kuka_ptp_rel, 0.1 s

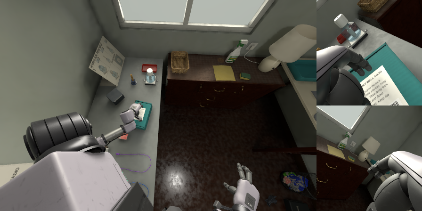R joints -23 16 141 15 -53 2, 410 -266 348, 43 10 -90, 88 19 44, 96, tips 15 -12 123, 26 105 124, 5 107 126, -11 40 66, -27 37 60. L joints -34 12 109 -22 -48 57, 272 386 112, 1 1 -100, -81 -59 -2, 85, tips 15 2 124, 25 -97 126, 5 -97 125, -11 -40 67, -27 -38 59. Torso joints 679. Base. Camera 198 46 949, 26 31 -91, 77 -64 0

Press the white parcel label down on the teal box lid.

L: PTP_REL {A1 0.11, A2 0.01, A3 2.97, A4 0.87, A5 -1.46, A6 -2.34}
L: GRIP(85.9)
